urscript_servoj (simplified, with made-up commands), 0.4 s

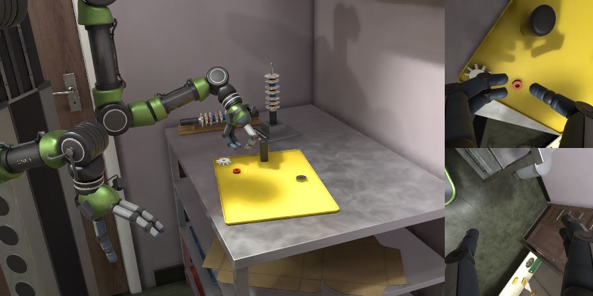R joints 4 -35 140 0 -110 1, 304 -239 904, 57 -6 -82, 82 -7 57, 126, tips 0 -75 146, 12 74 147, -12 74 147. L joints 33 -9 114 43 -85 117, 428 340 867, 10 -7 -99, 82 -56 13, 30, tips 0 24 129, 12 -23 131, -12 -23 130. Torso joints 660. Base. Camera 699 -939 1435, -24 89 -39, 97 22 -7
right: servoj([0.0702, -0.6168, 2.4520, -0.0017, -1.9239, 0.0213])
right: rq_move(0)
right: set_thumb([0.000, -0.075, 0.146])
right: set_index([0.012, 0.074, 0.147])
right: set_middle([-0.012, 0.074, 0.147])
left: servoj([0.5815, -0.1575, 1.9957, 0.7509, -1.4808, 2.0339])
left: rq_move(195)
left: set_thumb([0.000, 0.024, 0.129])
left: set_index([0.012, -0.023, 0.131])
left: set_middle([-0.012, -0.023, 0.130])
set_torso([0.660])
set_base([0.000, 0.000, 0.0000])

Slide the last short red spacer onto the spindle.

left: servoj([0.5221, -0.2337, 1.9535, 0.7969, -1.4292, 1.9014])
